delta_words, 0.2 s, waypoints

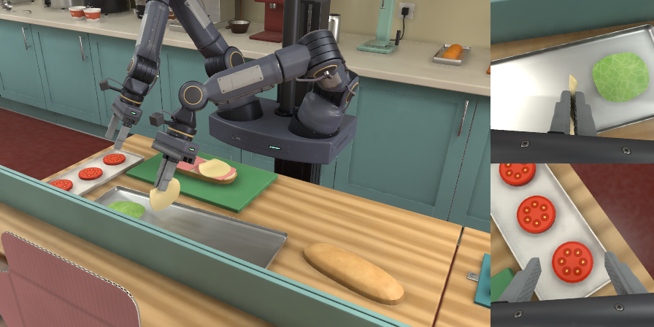R -388 570 1252, -42 87 -25, -51 0 86, 77. L -196 548 946, -35 85 -39, -71 3 70, 4. Base. Camera 642, 0 46 89, 100 -1 0

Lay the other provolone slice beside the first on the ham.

R right 0 L left 3 up 11 away 7 tipaway 0 open 2 B500500500
